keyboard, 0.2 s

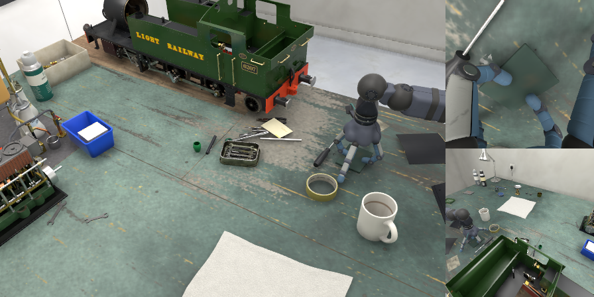R 341 844 869, -1 100 1, 81 1 -58, 35, tips 0 -27 133, 115 0 129, 0 24 132, -114 0 129. Base. Camera 849, -4 67 74, 100 6 0

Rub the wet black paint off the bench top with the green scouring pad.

> d16 w1 z2
